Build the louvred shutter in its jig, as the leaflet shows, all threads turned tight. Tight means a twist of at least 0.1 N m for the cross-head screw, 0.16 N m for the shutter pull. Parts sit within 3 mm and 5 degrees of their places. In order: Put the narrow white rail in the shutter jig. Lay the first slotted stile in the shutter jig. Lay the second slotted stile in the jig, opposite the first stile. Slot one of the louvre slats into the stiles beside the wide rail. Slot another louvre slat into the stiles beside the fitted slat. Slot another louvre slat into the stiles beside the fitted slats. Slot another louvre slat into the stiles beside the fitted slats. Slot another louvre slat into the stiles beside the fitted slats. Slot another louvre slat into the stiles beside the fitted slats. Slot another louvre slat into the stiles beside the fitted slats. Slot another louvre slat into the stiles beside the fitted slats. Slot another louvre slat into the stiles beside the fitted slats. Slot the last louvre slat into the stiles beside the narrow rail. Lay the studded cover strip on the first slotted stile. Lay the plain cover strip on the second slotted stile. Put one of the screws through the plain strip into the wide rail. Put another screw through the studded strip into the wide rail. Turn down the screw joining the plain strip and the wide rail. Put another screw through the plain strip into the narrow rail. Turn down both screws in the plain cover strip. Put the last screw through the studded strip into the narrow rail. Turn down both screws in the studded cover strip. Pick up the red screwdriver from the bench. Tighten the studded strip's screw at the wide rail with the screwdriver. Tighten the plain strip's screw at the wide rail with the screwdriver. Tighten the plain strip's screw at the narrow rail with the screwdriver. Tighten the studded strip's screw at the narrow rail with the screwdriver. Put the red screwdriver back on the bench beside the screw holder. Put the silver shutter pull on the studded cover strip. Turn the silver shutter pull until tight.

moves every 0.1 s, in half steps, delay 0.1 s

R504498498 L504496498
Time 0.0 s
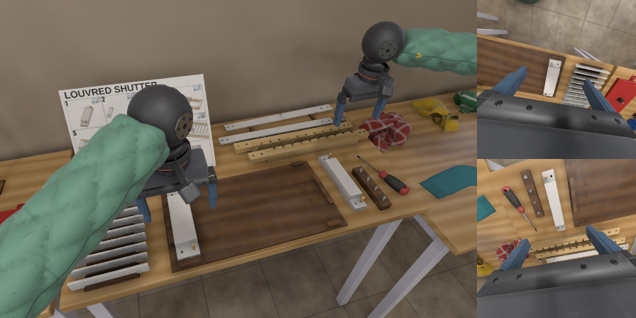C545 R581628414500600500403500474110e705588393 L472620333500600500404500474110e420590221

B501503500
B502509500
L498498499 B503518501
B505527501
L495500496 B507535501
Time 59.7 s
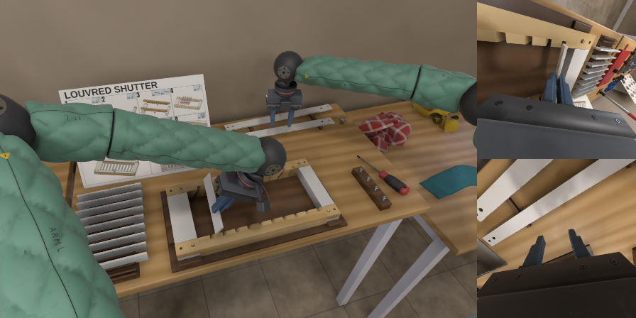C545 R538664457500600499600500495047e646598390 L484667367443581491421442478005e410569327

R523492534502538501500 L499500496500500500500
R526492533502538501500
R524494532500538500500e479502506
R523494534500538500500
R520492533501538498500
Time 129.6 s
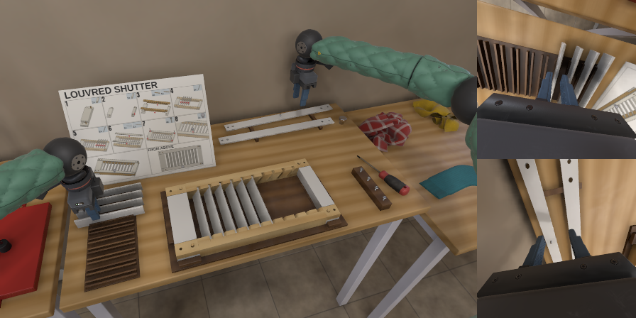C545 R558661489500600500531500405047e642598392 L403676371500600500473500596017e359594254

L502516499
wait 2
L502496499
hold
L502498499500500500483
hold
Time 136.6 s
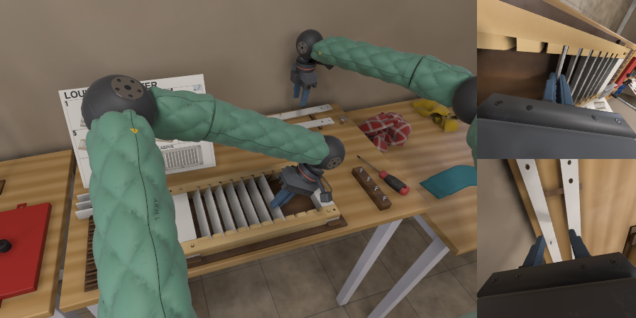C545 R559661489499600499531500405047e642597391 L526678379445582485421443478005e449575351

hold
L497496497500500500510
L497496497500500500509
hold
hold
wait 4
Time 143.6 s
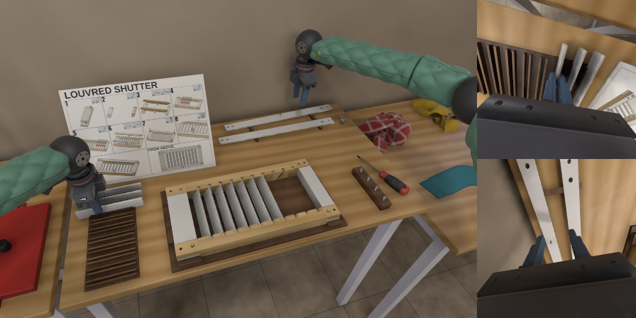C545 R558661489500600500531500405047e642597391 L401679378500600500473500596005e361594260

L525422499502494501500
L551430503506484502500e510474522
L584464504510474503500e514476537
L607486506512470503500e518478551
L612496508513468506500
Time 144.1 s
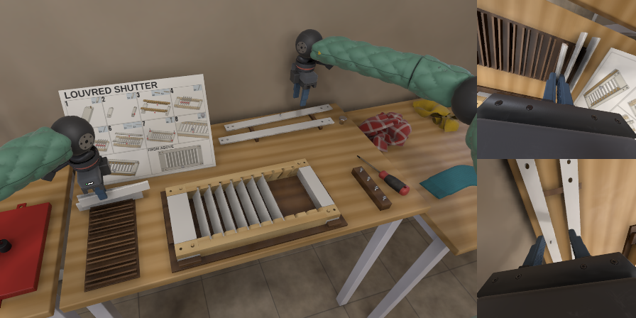C545 R558661488500600500531500405047e642598391 L411664379499600504462496592005e362588261

L610498507513466506500
L611498505511466505500e531480578
L612496503511468505500e538474584
L611496505511468505500e544474590
L609496505510466507500e551476596
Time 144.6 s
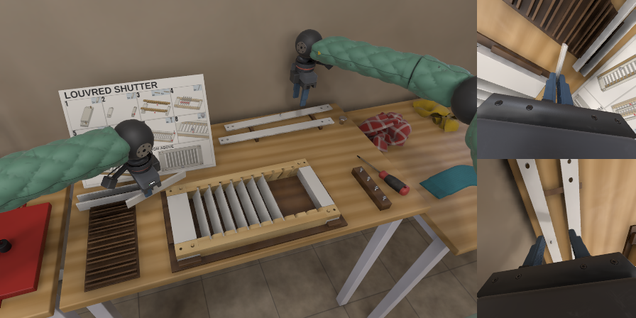C545 R558661489500600500531500405047e642597392 L440664381490599513437483576005e368582276

L611496505510466509500e563474606
L609496505510466509500e570476608
L612496504510466509500e580476611
L608496502507468510500e585476608
L608496502507466510500e597478610
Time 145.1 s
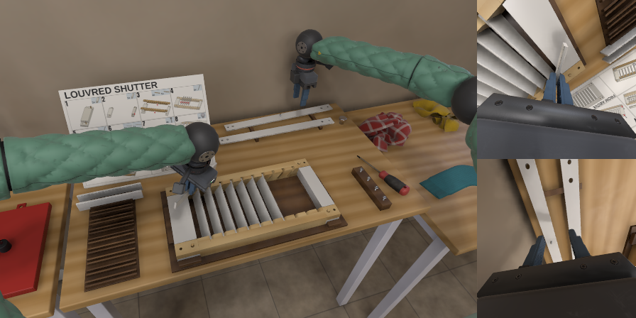C545 R558661489500600499531500405047e642597391 L469664382477596517419471551005e384573301

L610496503507466510500
L608496500507466512500
L606498500505466512500e617490597
L606496500505466512500
L606496500505466512500
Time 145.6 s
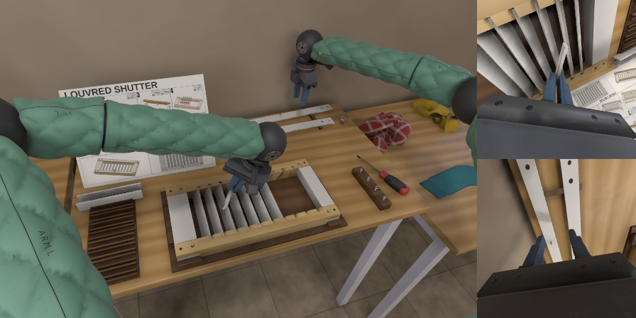C545 R559661489499600499531500405047e642597391 L498664384462591513411460522005e413566328

L604496499503468511500
L602496499502468513500e626508568
L602496499502468513500e628510561
L597496497501470511500e616516551
L585496496500474508500e601522540
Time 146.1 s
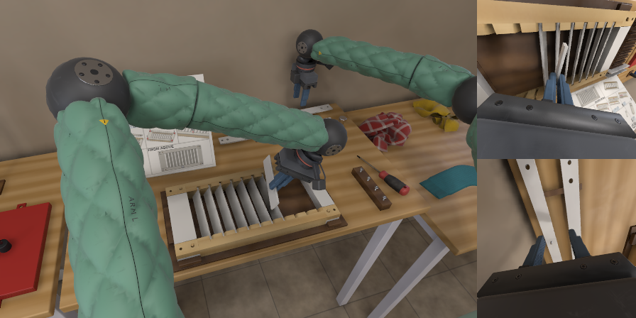C545 R559661489499600499531500405047e642597391 L527663384448586502415448493005e446565346

L562502495500478508500
L537514494500482506500
L516520494
L496520493500496500500
L490514493
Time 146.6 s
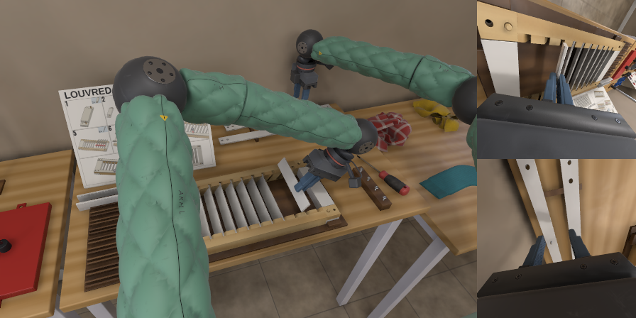C545 R559661489499600499531500405047e641597392 L542666384443582491421443478005e463569352

L493506496
hold
hold
hold
hold
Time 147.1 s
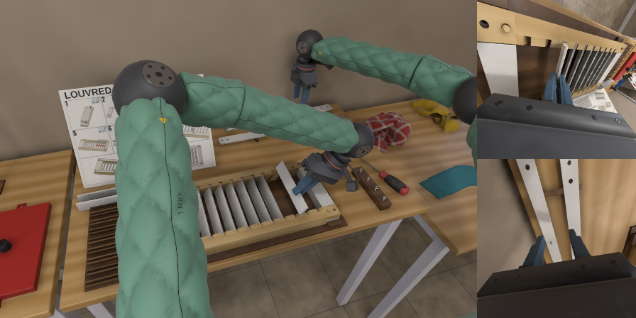C545 R559661489499600500531500405047e642597391 L541668383443582491421443478005e462570353

hold
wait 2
L497498495
L495498494
hold
hold
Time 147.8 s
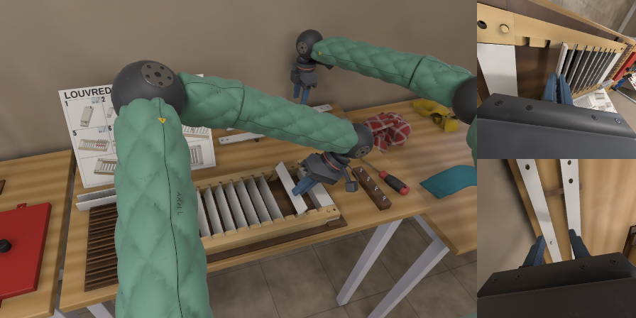C545 R559661489499600499531500405047e641597391 L540669383443582491421443478005e462570353

hold
L494502498506502502500
L490508499510506503500
L489508495
L492506493
L494504492
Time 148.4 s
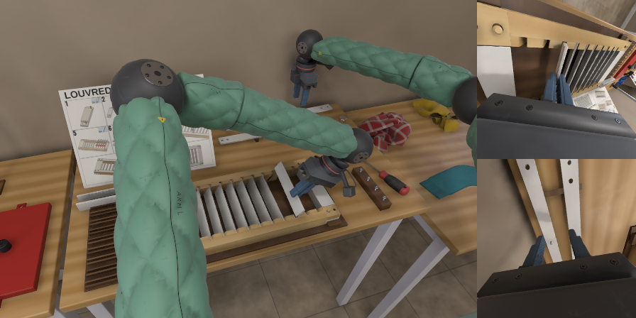C545 R559661489499600499531500405047e641597391 L539670383442582496421443478005e462569352

L496504493
L493506494498498501500
L492506493496498501500
L489510495494496498500
L487514494
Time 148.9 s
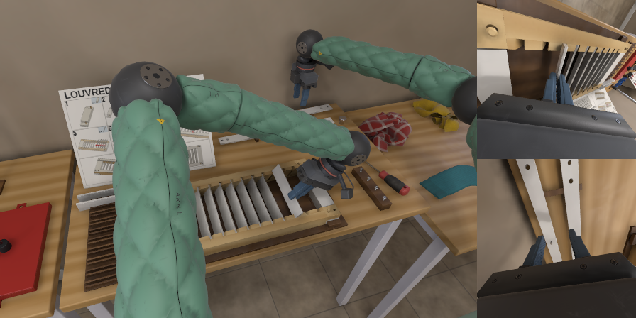C545 R559661489499600499531500405047e641597391 L538672382442581494421442477005e461571353

L483518495496496499500
L485516496496498499500e494524507
L485514496e498518506
L489510495
L491506495
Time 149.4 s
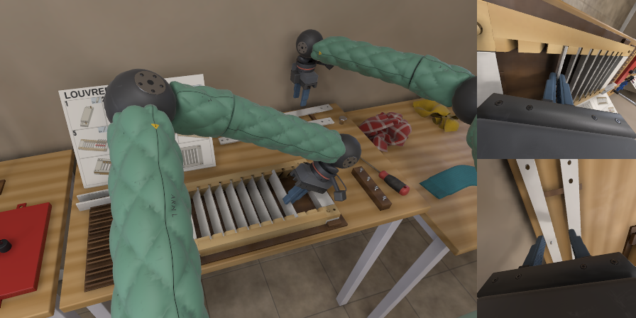C545 R559661489499600499531500405047e642597391 L535677381444582490421443478005e458574353

hold
L497498497
hold
L497498497500500500510
L497496497500500500509
hold
L499496498
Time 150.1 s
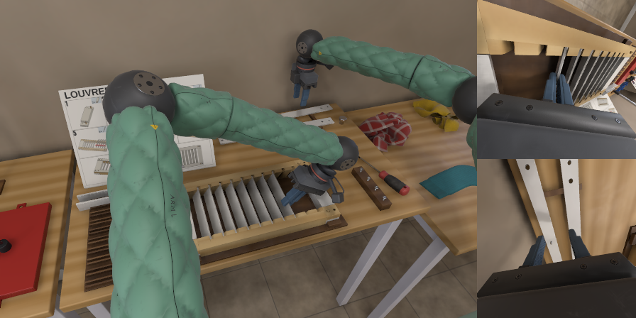C545 R559661489499600499531500405047e641597391 L534678381444582490421443478008e457575353

L502494499
L512480501
L520462504
L508450507501506498500
L487446509500514494500
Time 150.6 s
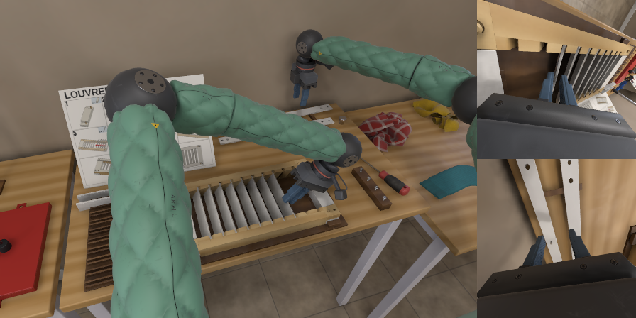C545 R559661489499600499531500405047e642597391 L536674382444582490421443478014e459573353

L445462509501524490500e436484475
L409482505501530488500e404490464
L393494502500532487500e390502457
L391494503500534487500e382506449
L393496502500534487500e383510443
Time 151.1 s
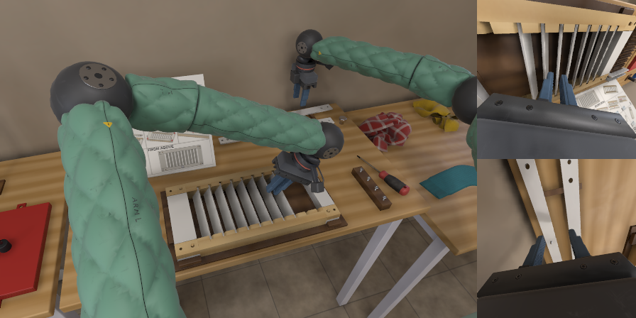C545 R558661489499600500531500405047e641597392 L520667384450587502413450496014e439567344

L398496501498532487500e389514438
L396494501497532489500e387518431
L394494500497534489500e390524426
L396494501495532488500e396524422
L394496500493532488500e401528417
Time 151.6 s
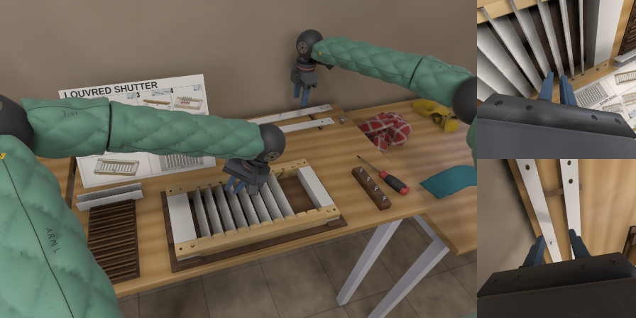C545 R559661489499600500531500405047e642597391 L492666385463592514411461525014e407568324

L396496499493534488500e408532415
L396494499495534490500e417534415
L394494500493532490500e423534415
L396496499493532490500e436534421
L394494498492532491500e443532423
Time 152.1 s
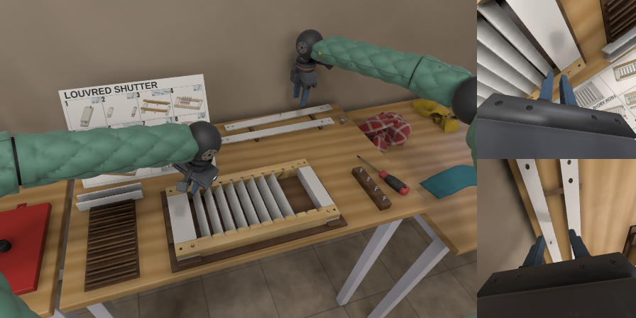C545 R559661489499600500531500405047e642597391 L464666386479596517420473553014e383574299

L395494496490534491500e452534430
L396494499490534493500e460534438
L395494496490534493500e466532444
L397494497490532493500e472530452
L397494497489532495500e480524463
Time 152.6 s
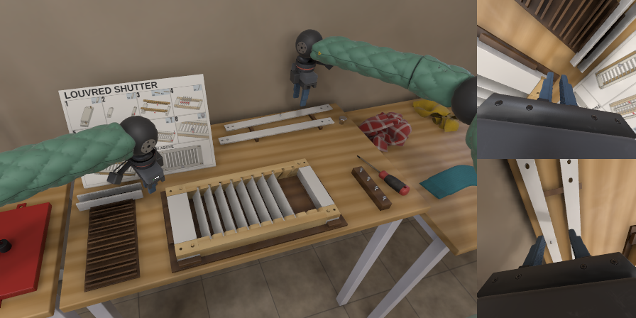C545 R558661489500600500531500405047e642598391 L435665385492599513438485577014e369582277

L399494497488532497500e485522473
L405492497488532497500e490522485
L411494497490528497500e494516492
L422496496492524498500e498514501
L440506497494518498500e500514508
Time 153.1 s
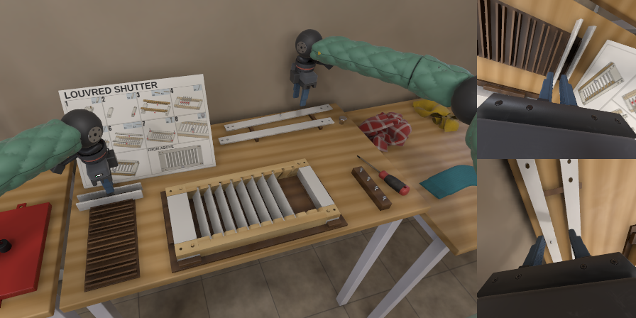C545 R558661489500600500531500405047e642597391 L408664385499600504462496593014e363587266

L461520499496514501503e503512518
L480526498498508501500
L494520498
L502510499
hold
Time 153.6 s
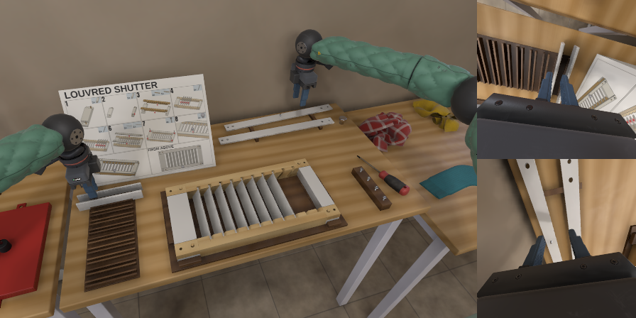C545 R558661489500600500531500405047e642598391 L398669385500600500473500596017e362590264

hold
hold
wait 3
L504496499
L506496500
hold
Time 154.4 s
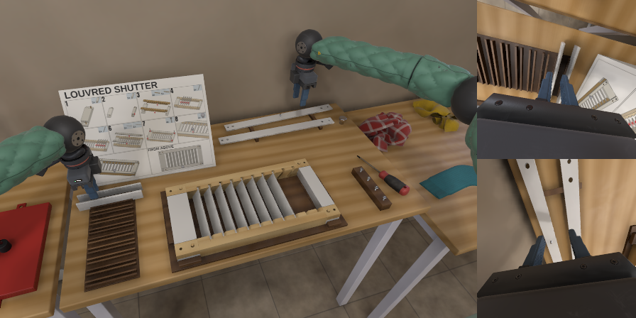C545 R558661488500600500531500405047e642598391 L399670385500600500473500596017e363590265

hold
hold
L501510498
L501526498
L501532498
L502530499
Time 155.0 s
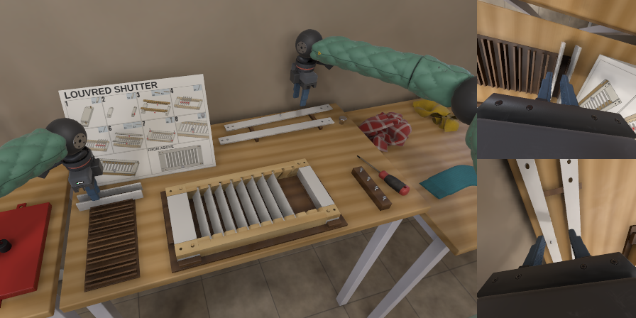C545 R558661488500600500531500405047e642598391 L399673385500600500473500596017e362591265

L502524499
L502514499e507504525
L502506499
hold
hold
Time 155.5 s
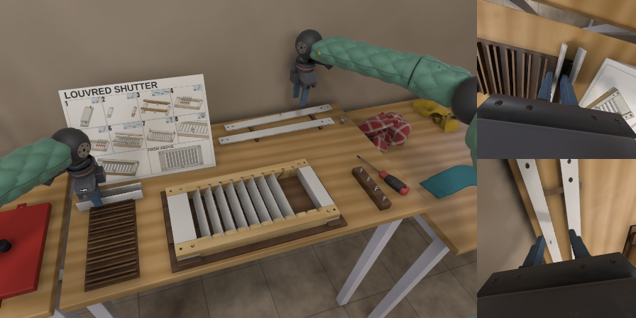C545 R558661489500600500531500405047e642598391 L399679385500600500473500596017e363593266

hold
L502496499500500500483
hold
hold
hold
hold
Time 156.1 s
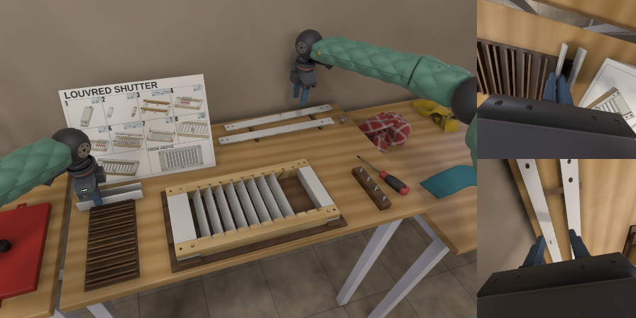C545 R558661488500600500531500405047e642598391 L399679385500600500473500596005e363593266

hold
L502484499
L502464499
L511440499500498500500
L523420499502494501500e509472513
L550428500506488502500
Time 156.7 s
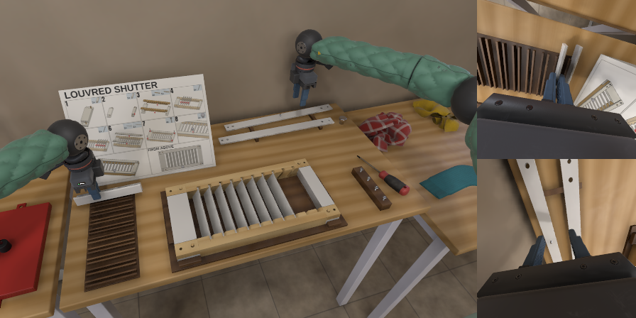C545 R558661489500600500531500405047e642598391 L400671385500600500471500596005e363592265

L583460501508478502500
L604488501510472503500e518488547
L610496503511470505500e522482554
L612496503511468505500e526482562
L610498501511468505500e530482567
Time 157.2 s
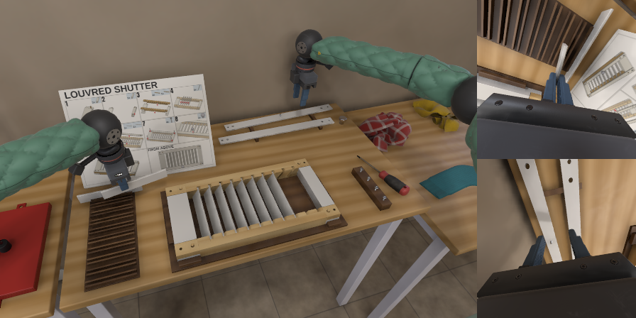C545 R558661489500600499531500405047e642597391 L423664386495600508451490587005e365585270

L610496501511470505500e535480573
L612496502511470505500e543476581
L608496500511470505500e550474586
L608498500510468507500
L608496502508468509500
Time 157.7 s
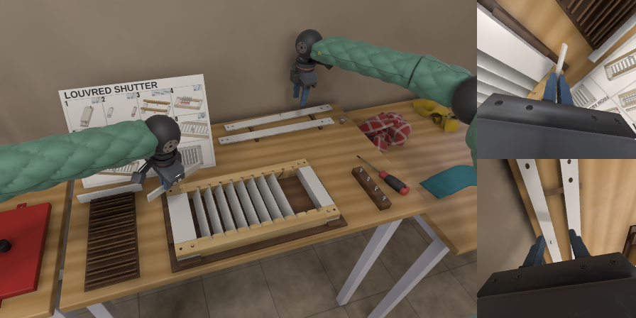C545 R558661489500600500531500405047e642597391 L452664387486598516429479568005e374577287

L608496500508470509500e573478601
L604496499508470509500e578478598
L607496498508470509500e589482601
L607496498508470509500e594484598
L609496499507468510500e604486599
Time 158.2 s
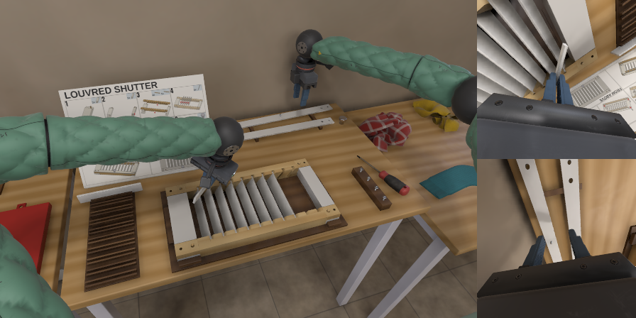C545 R559661489499600499531500405047e642597391 L481664387473595517416468543005e393570311

L607496498505468510500e610490595
L605496497505468510500e614494588
L603496497505470512500e616498582
L604496495503470511500e619504577
L606496496503468511500e621506571
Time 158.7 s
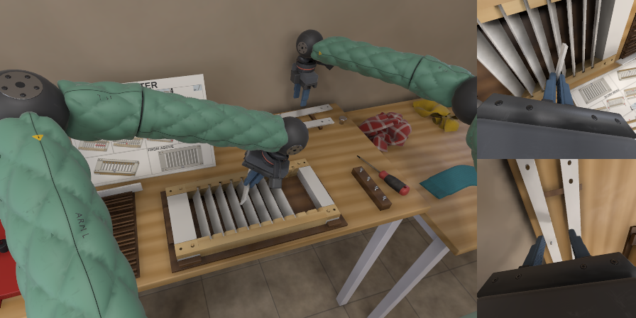C545 R559661489499600499531500405047e642597391 L510663388458590511411457516005e422564334

L606496496503468511500e625510564
L604496495503470511500e623514557
L602496494501470511500e621520550
L591496495499472510500e609522540
L583496495500476508500
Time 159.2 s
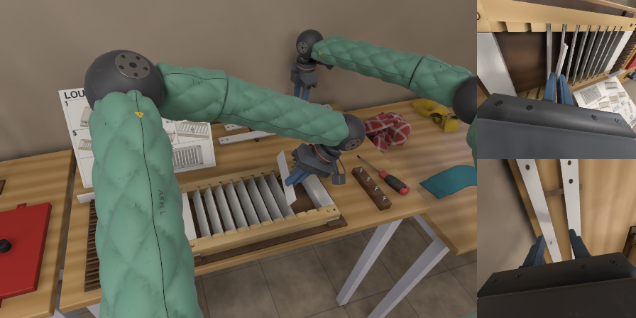C545 R559661489499600499531500405047e642597391 L538663387447585499416447490005e455564348

L564502494500480506500
L538512490501486504500
L515522492501490504500
L496522493
L489514495
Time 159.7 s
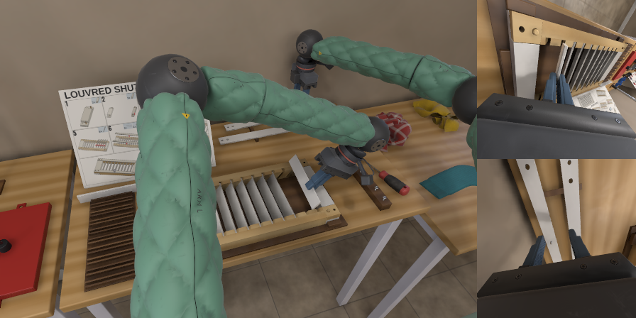C545 R559661489499600500531500405047e641597392 L550667386443582491421443478005e472568354

L493504496
hold
hold
hold
hold
